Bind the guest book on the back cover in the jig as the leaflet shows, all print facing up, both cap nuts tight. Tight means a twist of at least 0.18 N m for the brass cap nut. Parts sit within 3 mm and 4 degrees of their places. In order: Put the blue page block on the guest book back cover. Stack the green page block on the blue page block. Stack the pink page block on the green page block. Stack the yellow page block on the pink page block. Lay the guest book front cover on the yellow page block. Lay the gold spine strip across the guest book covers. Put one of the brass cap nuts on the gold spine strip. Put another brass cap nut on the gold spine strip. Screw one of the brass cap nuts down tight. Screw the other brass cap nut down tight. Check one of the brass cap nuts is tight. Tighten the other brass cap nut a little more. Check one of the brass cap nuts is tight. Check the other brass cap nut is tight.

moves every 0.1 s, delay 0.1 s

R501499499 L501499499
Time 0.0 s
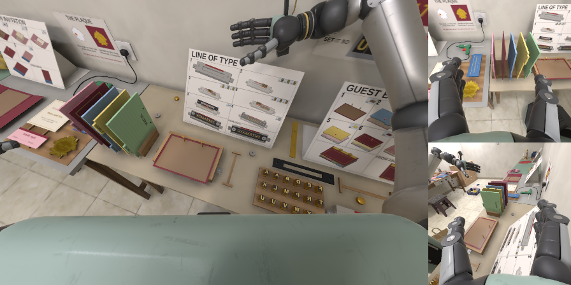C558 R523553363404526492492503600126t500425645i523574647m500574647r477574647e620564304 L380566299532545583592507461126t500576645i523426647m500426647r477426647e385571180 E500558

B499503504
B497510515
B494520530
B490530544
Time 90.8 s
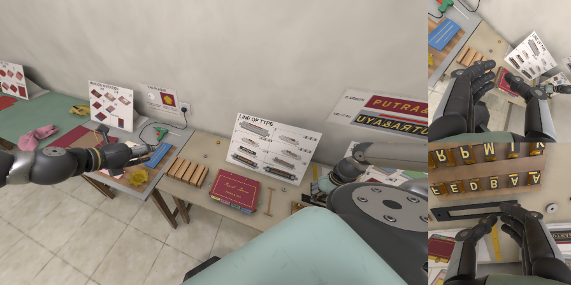C546 R627672329500600500408500540003t500488645i523508647m500508647r477508647e640544279 L448598335544560567583444495016t500518644i523484647m500484647r477484646e365548231 E474546

R509504519499505500500t500505500
R509504519499504500500t500508496i500496498m500496498r500496498
R508504519500503500500t500518491i500491496m500490496r500491496
R507504519500503500500t500516492
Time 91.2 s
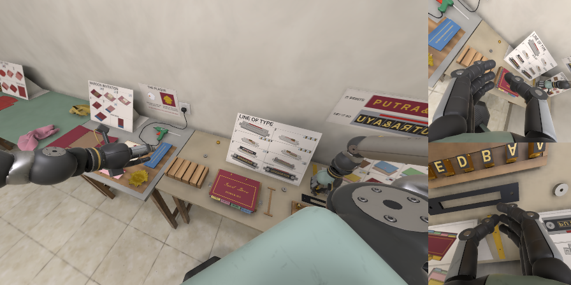C547 R631674339499600498411500546000t500493644i523502645m500506647r477502645e638549287 L448598335544560567583444495016t500518644i523484647m500484647r477484646e365548231 E474546

R507504520499502500500t500508497i500498500m500493498r500498500
R506504521498500500500t500499500i500504502m500496498r500504502
R507504520497498500500
R509504519497496499500m500496498
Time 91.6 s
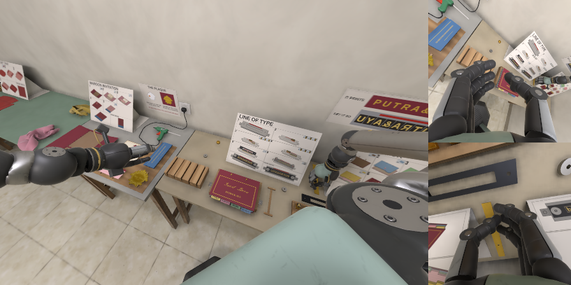C547 R634677348499600495412501547000t500493644i523501645m500507647r477501645e635553296 L448598335544560567583444495016t500518644i523484647m500484647r477484646e365548231 E474546

R510503519497495499500
R511502518497495499500
R512499516498495497500
R514497514499496495500
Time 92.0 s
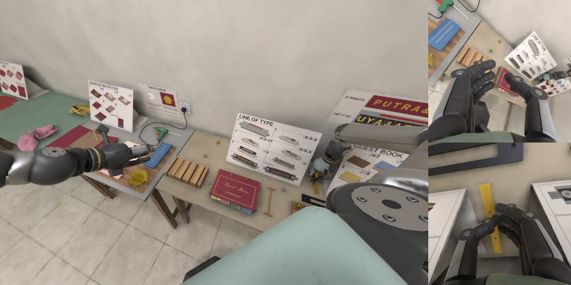C547 R640678356501600491408505540000t500492644i523502646m500507647r477502646e630559305 L448598334544560567583444495016t500518644i523484647m500484647r477484646e365548231 E474546

R516495513499497493500
R517494512499497491500
R517499508500498491500
R517506504501499492500t500502499
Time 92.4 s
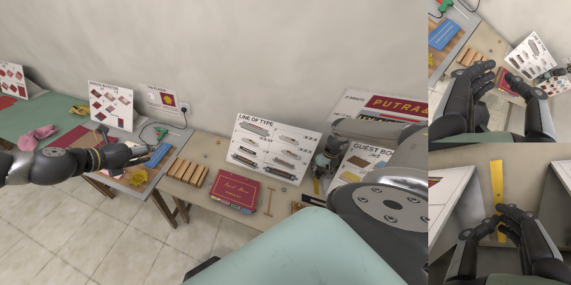C547 R646677362511599490408514536000t500492644i523502646m500507647r477502646e627561309 L448598334544560567583444495016t500518644i523484647m500484647r477484646e365548231 E474546

R515511501502500493500
R513512499503500495500
R508507498502500497500
R503501498
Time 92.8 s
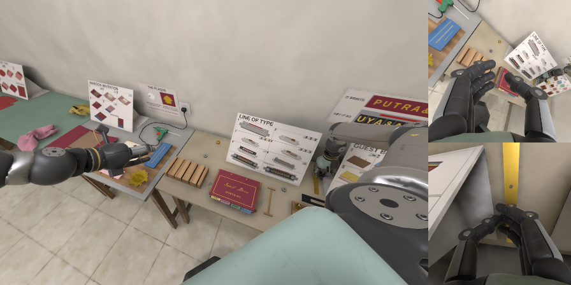C547 R653682362520598492409521536000t500492644i523502646m500507647r477502646e625564311 L448598334544560567583444495016t500518644i523484647m500484647r477484646e365548230 E474546

hold
hold
R499499499
R498501499
R497502498
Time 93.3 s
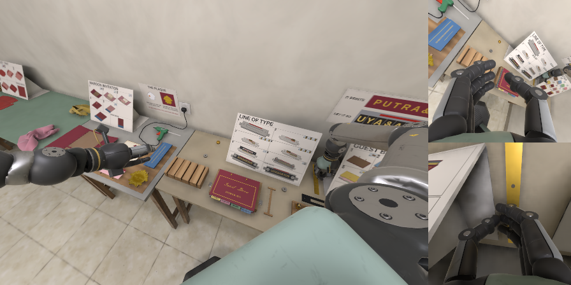C547 R653682362520598492409522536000t500492644i523502646m500507647r477502646e625564311 L448598334544560567583444495016t500518644i523484647m500484647r477484646e365548231 E474546

Rm500496499
R498499499
R497499500500500501500
R494499501501500503500
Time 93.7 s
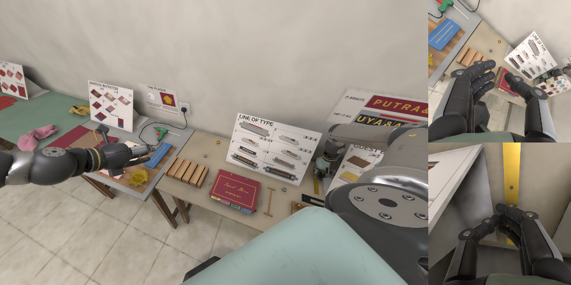C547 R652683362520598492409521536000t500492644i523502646m500507647r477502646e625564311 L448598334544560567583444495016t500518644i523484647m500484647r477484646e365548231 E474546

R492499502502500505500
R492500502502500505500
R492500502502500505500
R492500502502500504500
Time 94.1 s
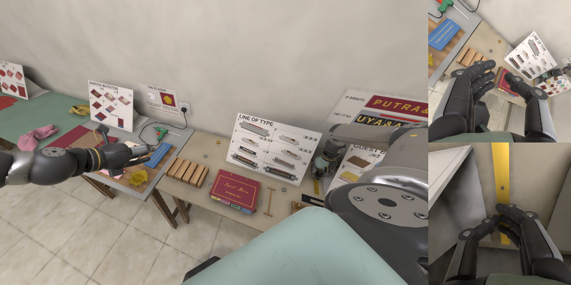C547 R649683364514599494408515536000t500492644i523502646m500507647r477502646e626564311 L448598334544560567583444495016t500518644i523484647m500484647r477484646e365548231 E474546

R494499500502500503500
hold
hold
R500499499
